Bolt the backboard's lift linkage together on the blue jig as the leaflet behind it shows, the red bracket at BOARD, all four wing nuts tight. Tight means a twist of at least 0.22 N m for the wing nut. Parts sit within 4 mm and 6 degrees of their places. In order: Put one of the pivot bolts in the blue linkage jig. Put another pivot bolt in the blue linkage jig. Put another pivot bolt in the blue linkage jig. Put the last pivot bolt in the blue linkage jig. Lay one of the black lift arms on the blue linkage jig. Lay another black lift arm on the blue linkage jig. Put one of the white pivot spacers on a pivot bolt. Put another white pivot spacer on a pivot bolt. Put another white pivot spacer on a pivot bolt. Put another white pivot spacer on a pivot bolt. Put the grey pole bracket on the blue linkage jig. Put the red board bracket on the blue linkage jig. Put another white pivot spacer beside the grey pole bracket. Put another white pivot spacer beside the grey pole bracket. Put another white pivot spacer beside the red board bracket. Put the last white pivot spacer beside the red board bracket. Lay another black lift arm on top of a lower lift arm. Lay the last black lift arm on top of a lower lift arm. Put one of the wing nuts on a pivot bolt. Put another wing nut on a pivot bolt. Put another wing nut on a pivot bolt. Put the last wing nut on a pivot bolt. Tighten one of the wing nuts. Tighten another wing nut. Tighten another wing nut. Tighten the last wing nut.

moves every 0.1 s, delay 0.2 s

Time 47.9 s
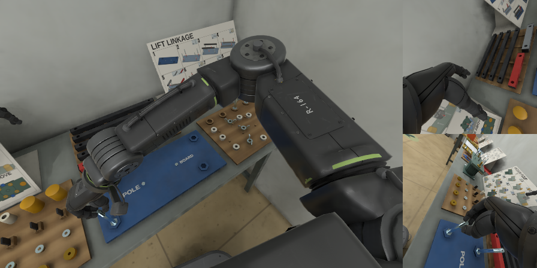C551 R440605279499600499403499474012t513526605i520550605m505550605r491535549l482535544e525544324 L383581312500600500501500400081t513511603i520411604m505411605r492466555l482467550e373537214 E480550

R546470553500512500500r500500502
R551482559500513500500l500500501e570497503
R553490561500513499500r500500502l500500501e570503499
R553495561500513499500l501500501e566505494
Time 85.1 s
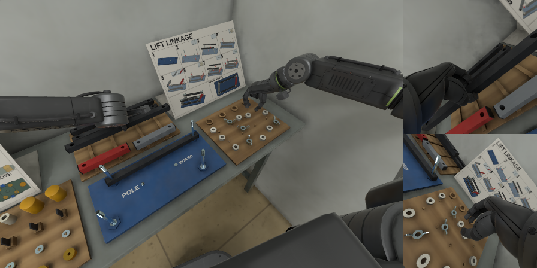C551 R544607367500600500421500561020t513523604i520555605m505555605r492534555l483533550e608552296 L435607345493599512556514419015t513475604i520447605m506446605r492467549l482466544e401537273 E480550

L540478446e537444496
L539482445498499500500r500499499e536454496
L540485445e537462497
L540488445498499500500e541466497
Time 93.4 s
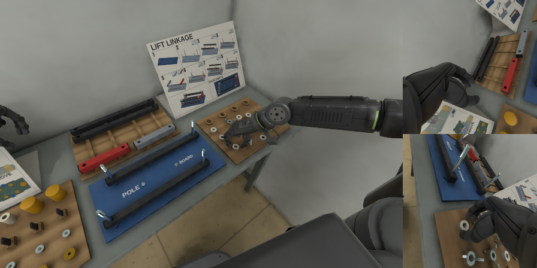C551 R530629342500600500403500526032t513517604i520562605m505562605r492534555l483533550e607557297 L391581312500600500502500400027t512481605i520441605m506441606r492466555l483468550e372537215 E480550

hold
hold
R500500499t500502500i500498500m500497500
Rt500505500i500496500m500495500
Ri500496500m500495500
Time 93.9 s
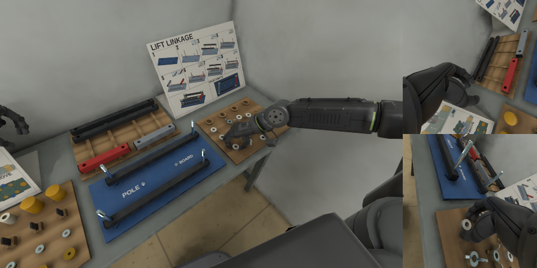C551 R530631342500600500403500526032t513517604i520562605m505562605r492534555l483533550e607558297 L391581312500600500502500400027t512481605i520441605m506441606r492466555l483468550e372537216 E480550

Rt500504500i500496500m500495500
Rt500503500i500496500m500495500
Rt500503500i500496500m500495500
Rt500503500i500496500m500495500
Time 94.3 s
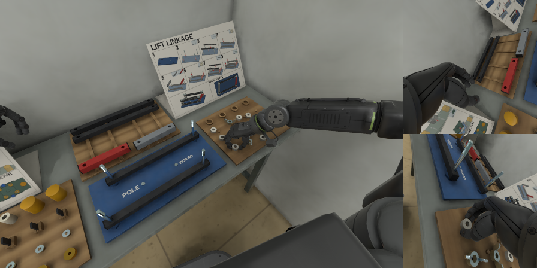C551 R530631342500600500403500526022t513522604i520557605m505556605r492534555l483533550e607558297 L391581312500600500502500400027t512481605i520441605m506441606r492466555l483468550e372537216 E480550

Rt500499500i500496500m500500499
Ri500496500
Rt500501500i500499500m500498499
Rt500507498i500499499m500496499
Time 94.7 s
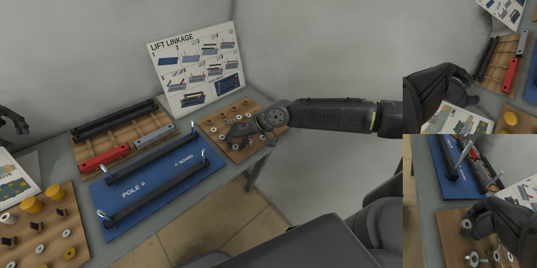C551 R530631342500600500403500526020t513522605i520553605m505554605r492534555l483533550e607558297 L391581312500600500502500400027t512481605i520441605m506441606r492466555l483468550e372537216 E480550

Rt501510498i500498499m500495499r500500498l500500498
R498491499t500508498i500498499
R492474497500502500500t500508499r500500497e501492500
R479460492500503500500i499497499m500495498l500500498e499489502
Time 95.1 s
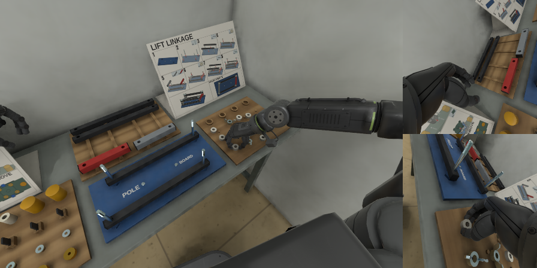C551 R530631342500600500403500526017t513523604i520553605m505553605r492534554l482533549e607558297 L391581312500600500502500400027t512481605i520441605m506441606r492466555l483468550e372537216 E480550

R462455486500505500500r499500498e491487512 L500500499
R447459480500506500500t500509498m500494498r499500498l501500498e481487522
R437464478500507500500t500510497i499496499r500500498l501501498
R431470476500507500500t501511497r500500498
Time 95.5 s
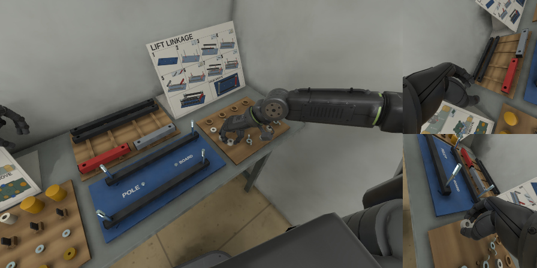C551 R521619339500600500404500530017t513523605i520553605m505553605r492534552l482533547e606555298 L391581312500600500502500400027t512481605i520441605m506441606r492466555l483468550e372537216 E480550

R429474476500507501500m500494498r500500498l500500498
R428478475500507501500t500510497r500500498l500500498
R428480474500507501500e437489539
R428482474500507501500e429489535
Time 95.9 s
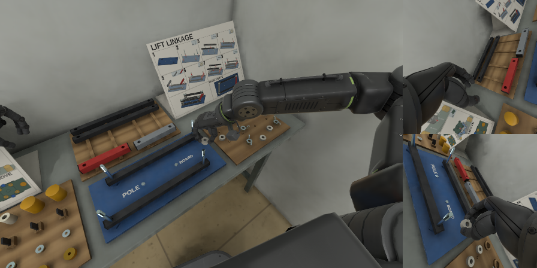C551 R501610333501600500407501536017t513524604i519553605m505553605r492534550l483533545e595551310 L391581312500600500502500400027t512481605i520441605m506441606r492466555l483468550e372537216 E480550

R427484474500507501500i500496499m499493497r500501499l500501499e425491530
R427486474500507501500e420492523
R427487473500507501500e418494516
R427489473500507501500e417495508 L501499499
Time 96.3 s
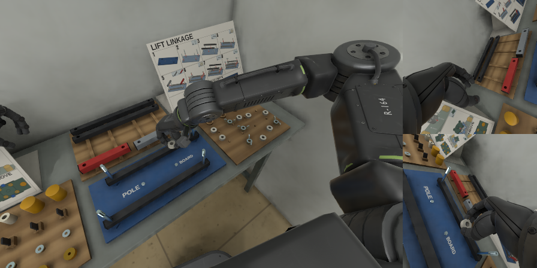C551 R474603324501600500410501544017t513524604i520553605m505553605r492535548l482534543e572547323 L391581312500600500502500400027t512481605i520441605m506441606r492466555l483468550e372537215 E480550

R427491474500507501500r499501499l500501500e416497500
R429495475501507501500e421500494
R434498476501506501500e426502488
R447503480500505501500
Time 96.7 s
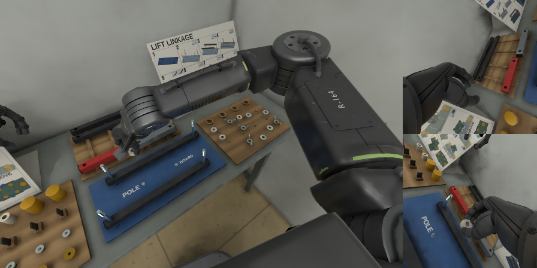C551 R449600315501600500414501552017t513524604i520552605m505553605r492535547l482535543e544544327 L391581312500600500502500400027t512481605i520441605m506441606r492466555l483468550e373537215 E480550

R464509487500504501500
R480511493
hold
hold
